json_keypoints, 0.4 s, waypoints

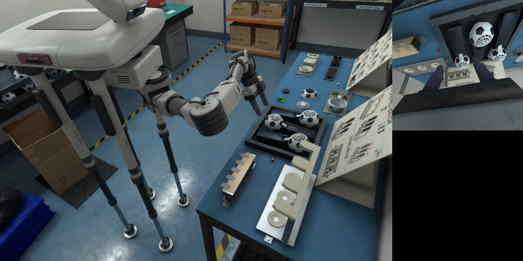R 644 128 1006, 45 -12 -89, 24 97 -1, 69. Base. Camera 689 -716 1631, -29 69 -66, 95 31 -10
{"arm": {"points": [589.9, 142.4, 1112.6, 633.0, 85.0, 1006.6, 654.7, 171.6, 1006.1]}, "base": [0.0, 0.0, 0.000]}

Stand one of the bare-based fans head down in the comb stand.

{"arm": {"points": [589.4, 143.3, 1105.6, 633.6, 90.0, 999.6, 653.2, 168.4, 999.1]}, "base": [0.1, 0.1, 0.000]}
